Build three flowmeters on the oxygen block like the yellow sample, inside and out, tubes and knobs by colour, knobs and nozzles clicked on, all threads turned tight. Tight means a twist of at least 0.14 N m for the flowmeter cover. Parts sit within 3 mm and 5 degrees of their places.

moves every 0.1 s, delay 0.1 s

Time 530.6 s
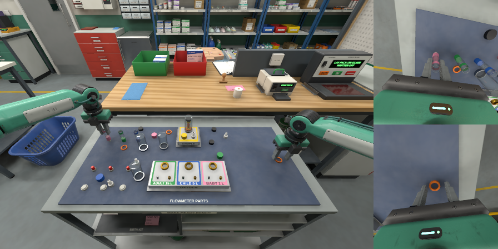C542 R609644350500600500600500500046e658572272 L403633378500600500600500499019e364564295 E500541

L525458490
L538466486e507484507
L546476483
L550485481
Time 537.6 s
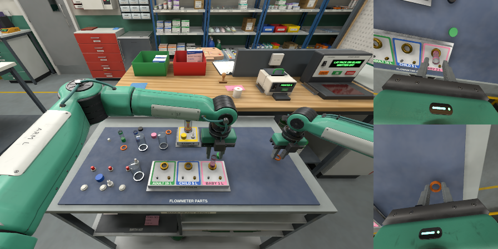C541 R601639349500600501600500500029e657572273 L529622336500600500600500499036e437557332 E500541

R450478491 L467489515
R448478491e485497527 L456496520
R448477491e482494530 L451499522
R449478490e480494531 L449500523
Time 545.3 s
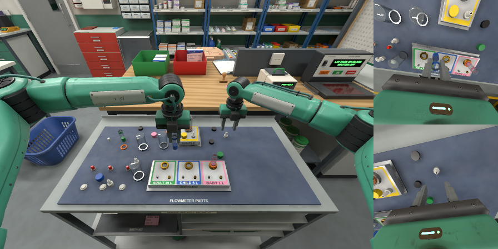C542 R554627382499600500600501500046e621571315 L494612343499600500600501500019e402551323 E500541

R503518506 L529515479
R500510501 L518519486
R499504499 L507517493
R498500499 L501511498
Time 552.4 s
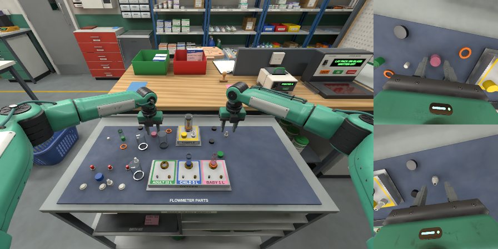C542 R555633385500600501600500500046e619574316 L460643386500600500600500499042e397569321 E500541

L500501499500500500500
hold
hold
L500499499500500500474
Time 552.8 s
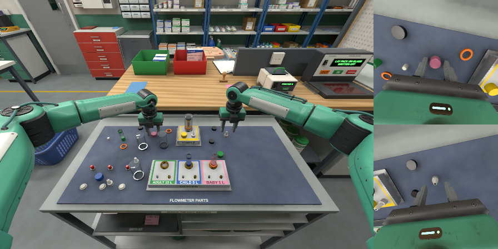C542 R555633385500600501600500500046e619574316 L460645386500600500600500500042e397570321 E500541

hold
hold
hold
L499498499
L499492499
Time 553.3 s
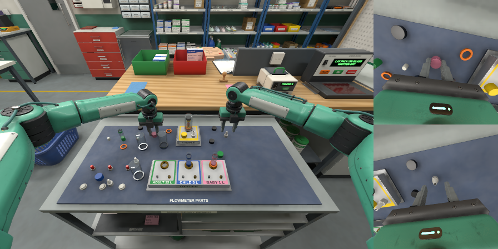C542 R555633385500600501600500500046e619574316 L460645386500600500600500500026e397570321 E500541

L500483498
L503469496
L506457493
Re497501502 L512451487e500475500
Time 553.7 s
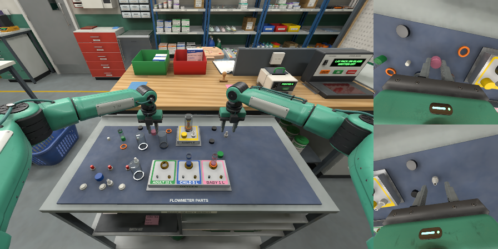C542 R555633385500600500600500500046e619574316 L461638386500600500600500500026e396567320 E500541

L518454480
L526462473
L532470467500500500500
L536479464
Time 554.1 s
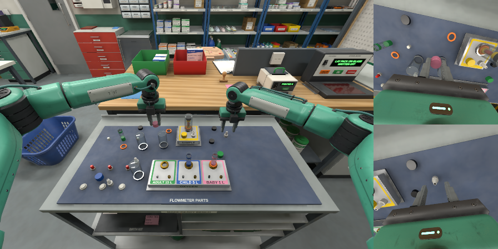C542 R555633385500600501600500500046e619574316 L468619378500600500600500500026e396557320 E500541

L537487462
L538494461
L539497461
L539499461e523496509
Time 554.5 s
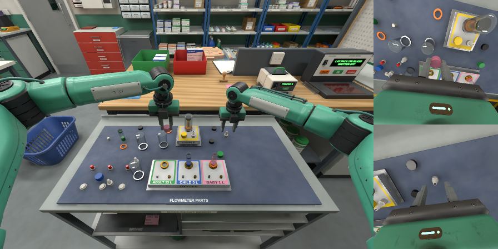C542 R555633385500600501600500500046e619574316 L484613363500600500600500500026e401553322 E500541

L539499461
L539499460
L539500460
L538500461
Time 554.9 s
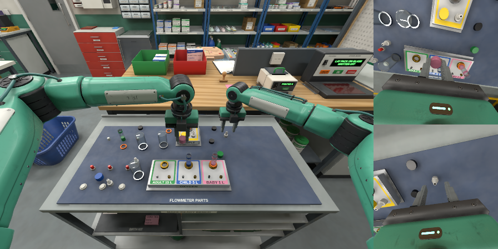C542 R555633385500600501600500500046e619574316 L501613346500600500600500500026e411551326 E500541

L538501461
L537507462
L533515466
L523525476
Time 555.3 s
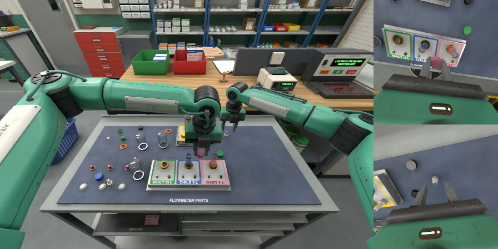C542 R555633385500600501600500500046e619574316 L518614330499600500600501500026e426551330 E500541

L513530486
L504524494e505513502
L500515498e502507501
L499507499
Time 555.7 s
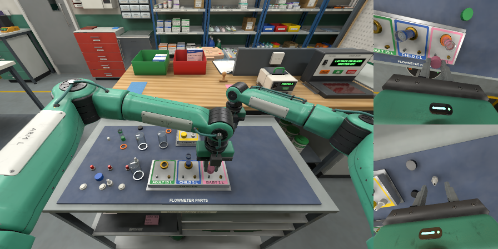C542 R555634385500600500600500500046e619574316 L525626323500600500600500500026e434557331 E500541

hold
hold
hold
R499498499
hold
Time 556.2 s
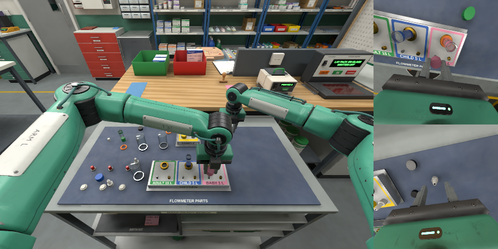C542 R555634385500600501600500500046e619575316 L525629323500600500600500500026e434559331 E500541

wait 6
R498502501500501500484 L498504498
R497506503 L498508498
R497512502499500499500 L498511499
R499515500 L499512499
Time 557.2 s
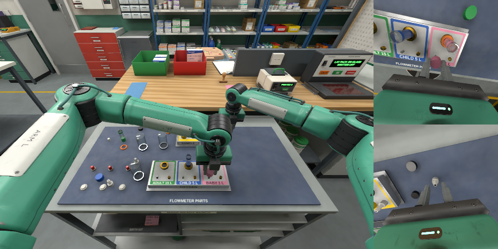C542 R554636386499600500600501499030e618575317 L524631323500600500600500500026e434560331 E500541

R500513499500500500500 L499512499
R500508499 L500511499
R500503499 L500510499501500499500
L499511499
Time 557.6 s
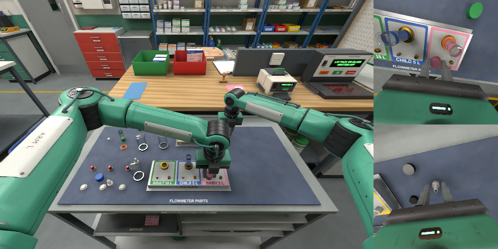C542 R554641386500600500600500499030e617578317 L524636323500600500600500500026e434563331 E500541

R499499499 L499510500
L499512500
L499512500
L499512500499500500500
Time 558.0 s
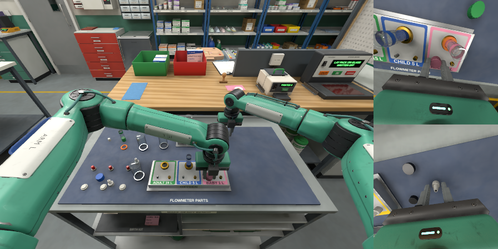C541 R554642386500600500600500500030e617579318 L525638323500600501600500500026e435564332 E500541

L499509500
L499505500
L499501500
L499498500
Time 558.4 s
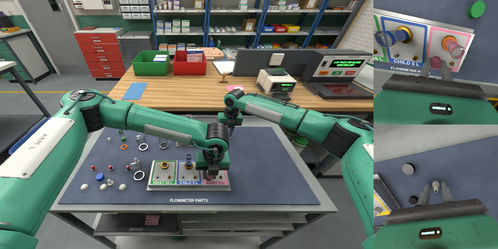C541 R554642387500600500600500500030e617579318 L525638323500600501600500500026e434564332 E500541

hold
hold
hold
L499497500
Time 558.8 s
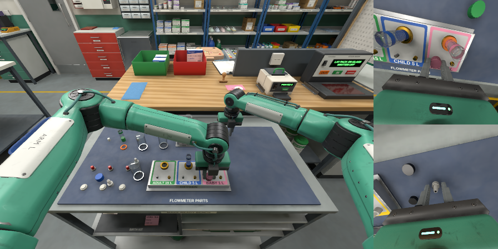C542 R554641386500600500600500500030e617578317 L524638323500600500600500500026e434564331 E500541

hold
hold
L499499499
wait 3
R499499499500500500470 L499499499500500500516
hold
hold
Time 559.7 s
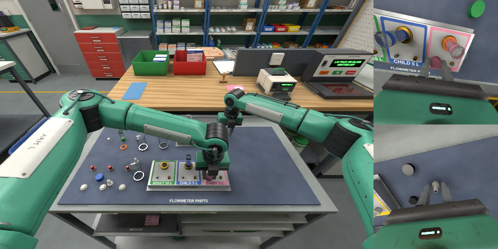C542 R554642386500600500600500500018e617578317 L524638323501600500600499500039e434564331 E500541

hold
R499497499 L499497499
R499490498 L499489500
R497483493 L496480500
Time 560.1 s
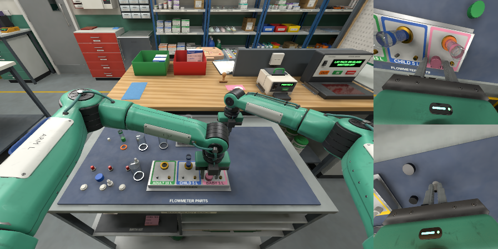C542 R554641386500600499600500500010e617578317 L524637322501600500600499500042e434564331 E500541

R494479480 L489471501
R490478466 L477470502
R486477456 L463478504
R484477452e515490491 L452487506
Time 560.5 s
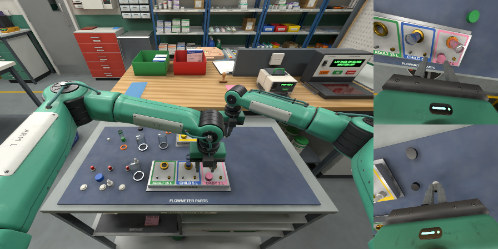C542 R551633376500600500600500499010e621575315 L518626324501600500600499500042e428558331 E500541

R484478450 L447493507500500501500
R484478449 L446495507
R485478449 L447496507e448495480
R485478449500500500500 L447496507
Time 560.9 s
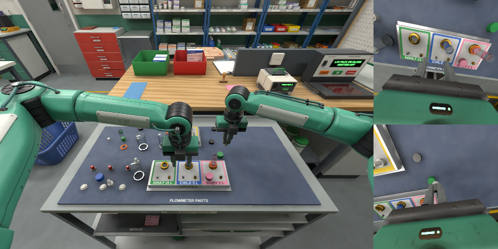C542 R545623354500600500600500500010e627571311 L496623327501600500600499500042e407556325 E500541

R484478449e503491498 L447496507
R484481450e501490500 L447496507
R485488452 L447497506
R487500459 L447497506
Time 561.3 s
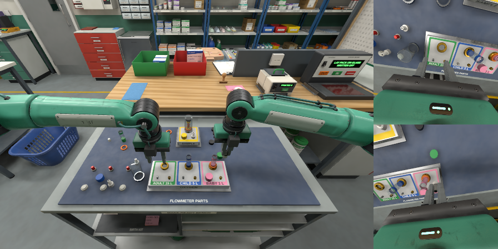C541 R540616333500600501600500499010e630568310 L473622330501600500600499500042e385555314 E500541

R491515472 L447496507
R495525483 L447496507
R498522492 L448496507
R500513497 L448498507
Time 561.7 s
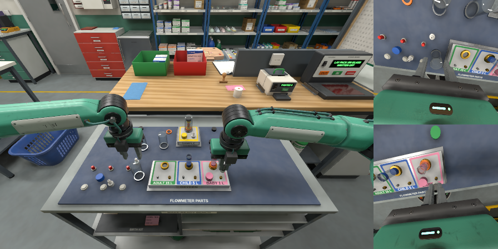C541 R537623322500600500600500499010e629572310 L450620333501600500600499500042e367556298 E500541

R501505499 L448502506e476501465
L451510506500500501500
L457522506
L467532504
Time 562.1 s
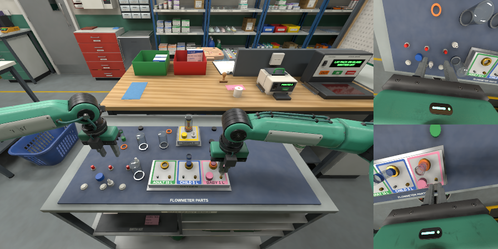C541 R537625322500600500600500499010e629573310 L429623336501600500600499500042e356557282 E500541

L481535502
L492530501
L498521500
L501512499
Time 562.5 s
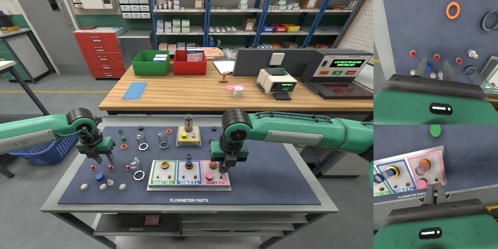C541 R537625322500600500600500499010e629573310 L421637337501600499600499500042e353563277 E500541

L501504499
hold
hold
L501499499
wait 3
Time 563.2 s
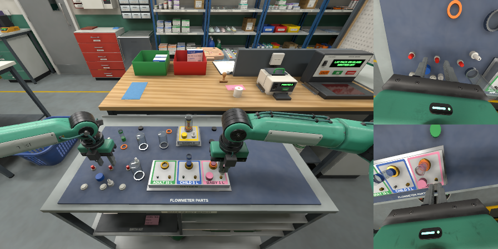C541 R537625322500600500600500499010e629573310 L421639337501600500600499500042e353564277 E500541

hold
L501499499
R501500499 L502499499
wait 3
R501503499 L503503497501500500486
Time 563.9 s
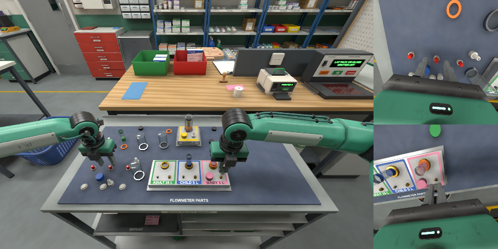C541 R537625322500600500600500499010e629573310 L422639337501600500600499500042e353564278 E500541

R501508499 L504508496
R501511499500500499500e498502501 L503511497500500501500
R501512499 L501510498
R501512499 L501506499
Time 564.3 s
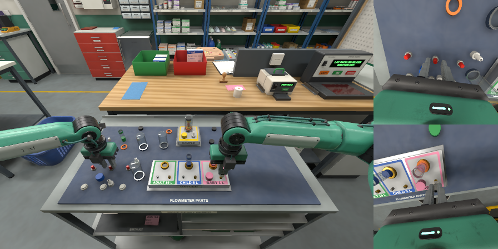C541 R537629322500600500600500500010e629575310 L423643336500600500600500500028e353565278 E500541

R501512498
R501509499
R501509499
R501512499 L500499499
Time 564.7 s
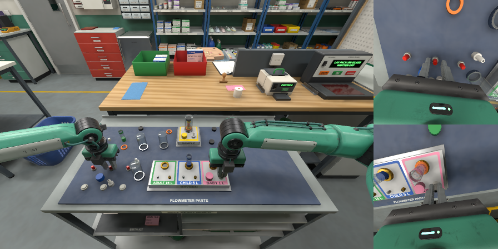C541 R537633323500600500600500500010e629577310 L423644336500600500600500500028e354566279 E500541

R501515499
R501515499
hold
R501507499
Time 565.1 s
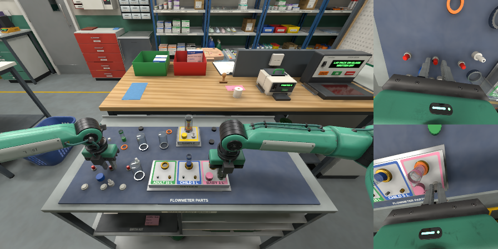C541 R537634323500600500600500500010e629578310 L423644337500600500600500500028e354566280 E500541

R501503499
R501499499
R501496499500500500500
hold
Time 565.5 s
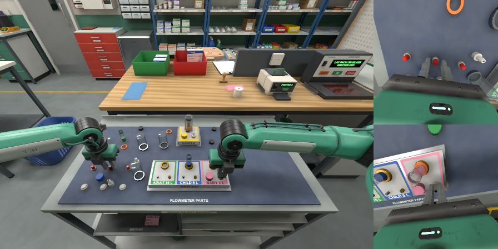C541 R537634322500600500600500500010e629578309 L423644336500600500600500500028e354566279 E500541

hold
hold
R501499499
hold
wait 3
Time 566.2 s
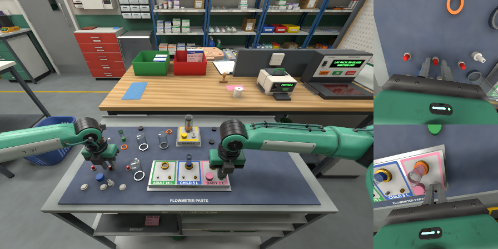C541 R537634322500600500600500500010e629578309 L423644336500600500600500500028e354566279 E500541

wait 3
R501499499500500500524 L501499499500500500481
hold
hold
L501499499500500500497
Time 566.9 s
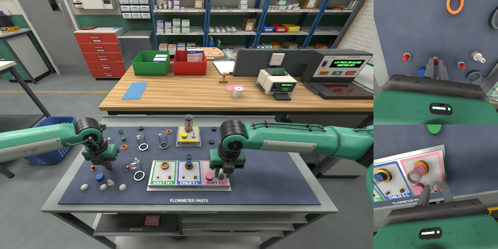C541 R537634322500600500600500500034e629578309 L423644336500600500600500500011e354566279 E500541

R500500499
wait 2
R501494499 L501494499
R501486499 L501487499
R500473501 L503475499
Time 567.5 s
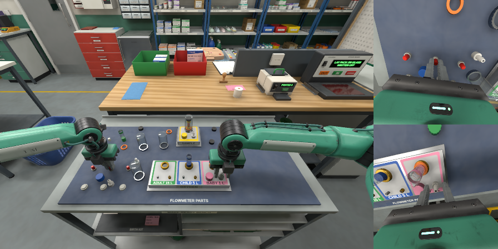C541 R537633322500600500600500500034e629577309 L423643336500600500600500500011e353565278 E500541

R500462503 L507462499
R501460512 L518456499
R503465525 L530458498
R504477538 L541466498500500500500e518484529
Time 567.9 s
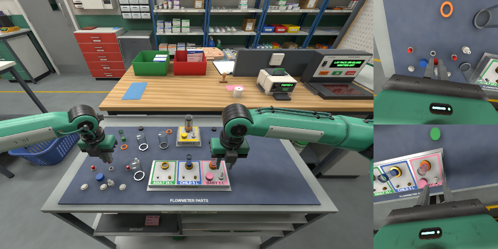C541 R537620325500600500600500500034e629571311 L427629336500600500600500500011e354561280 E500541

R504492546 L549476499e526484537
R504504549e489500508 L554484499
R504512549e489503508 L555488499
R504515548e487504509 L555489498
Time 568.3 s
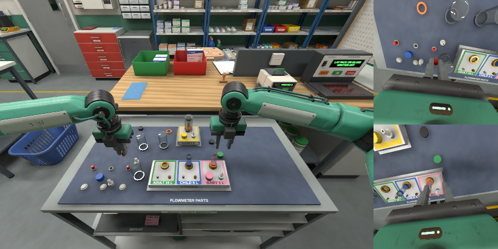C541 R538614344501600499600499500034e625568313 L446618336500600500600500500011e364555294 E500541

R504516548 L555491498
R504516548 L555491498
R503517548 L555491498
R504517548500500500500 L555491498500500499500
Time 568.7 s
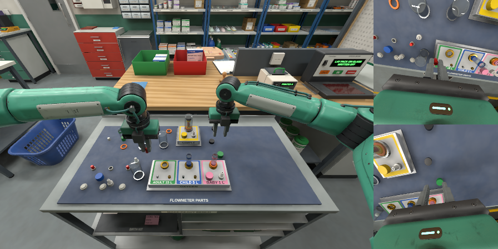C542 R539620365500600500600500500034e619569317 L469613336499600500600501500011e381551310 E500541

R504516548 L555490498e547493527
R503517548 L554490498e550492524
R503518547 L554490498e551494521
R503521538 L554491498e550495517
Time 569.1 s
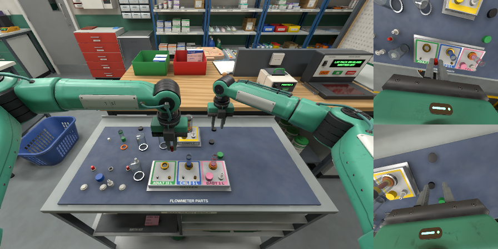C542 R541628386500600499600500500034e608573322 L493611336499600500600501500011e402549322 E500541

R502524527 L554490499
R501523514 L553491498
R500517504 L551491498
R499510499501500500500 L542498498500500499500
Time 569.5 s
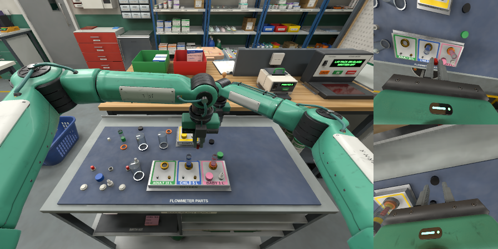C542 R541636399500600499600500500034e598577326 L516607336499600500600501500011e425546328 E500541

L530508498
L516514499
L506514499
R499499499 L500510499
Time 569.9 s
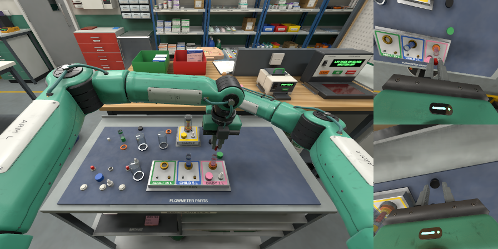C542 R541639400500600500600500500034e598578326 L530609335499600500600501500011e438548330 E500541

hold
hold
hold
hold
hold
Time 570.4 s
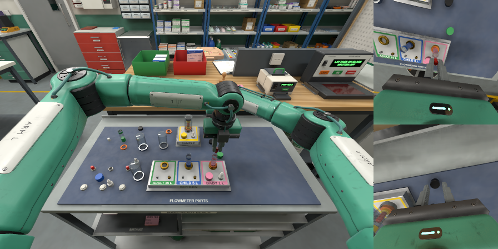C542 R541639400500600500600500500034e598578326 L531612335500600500600500500011e439549330 E500541

hold
R498498499 L498499500
L497499500
hold
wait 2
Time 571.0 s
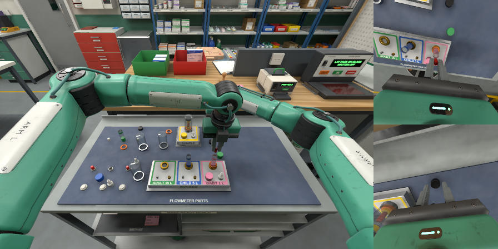C542 R541639400500600500600500500034e598578326 L530612336500600500600500500011e438549330 E500541

R500504499500500500508 L500504498
R499509500 L500510498
R499511500 L499512499
R500508499 L499511499
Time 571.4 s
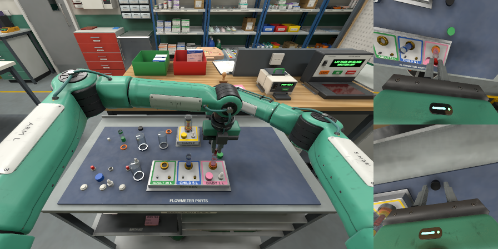C542 R541642400500600500600500500042e597579326 L530615335500600500600500500011e438551331 E500541

R500504498 L499510499
L500508499
L499504499
hold
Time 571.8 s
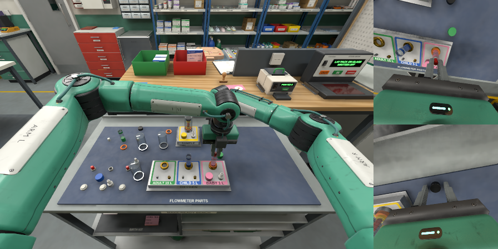C542 R541644400500600500600500500042e597581325 L530619335500600500600500500011e438553331 E500541

hold
hold
R499498499500500500478 L500499499500500500525
hold
hold
